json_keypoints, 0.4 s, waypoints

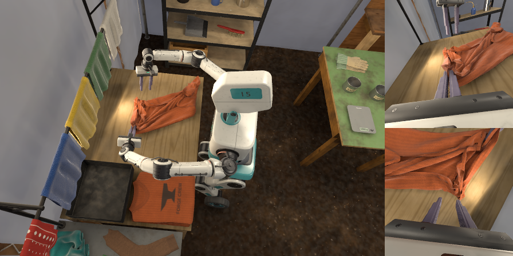R 612 -267 908, 10 24 -97, 88 44 20, 45. L 616 18 873, 18 -85 -50, -98 -16 -9, 5. Base. Camera 203 672 2304, 3 -46 -89, -98 -18 6
{"right": {"points": [600.0, -295.1, 1023.5, 583.4, -280.8, 901.1, 640.5, -252.5, 913.9]}, "left": {"points": [594.2, 120.2, 932.7, 603.2, 16.3, 872.1, 628.0, 20.2, 874.3]}, "base": [0.0, 0.0, 0.000]}

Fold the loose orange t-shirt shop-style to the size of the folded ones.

{"right": {"points": [599.2, -288.0, 1024.1, 586.2, -277.6, 901.3, 639.1, -247.8, 913.9]}, "left": {"points": [594.4, 121.0, 932.7, 602.7, 16.9, 872.0, 628.9, 21.0, 874.4]}, "base": [-0.3, 0.0, 0.000]}
